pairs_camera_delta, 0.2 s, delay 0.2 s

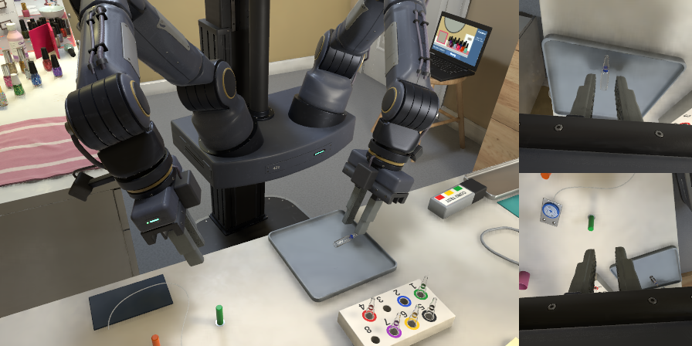R -90 103 595, 33 76 56, -8 -57 82, 22. L 172 89 777, -31 88 37, 54 48 -69, 22. Camera 558, 1 -82 -57

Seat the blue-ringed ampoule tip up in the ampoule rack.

L: position x=-8 y=+21 z=+8 rotation rx=+0.2 ry=-0.2 rz=-0.1 grip=-5
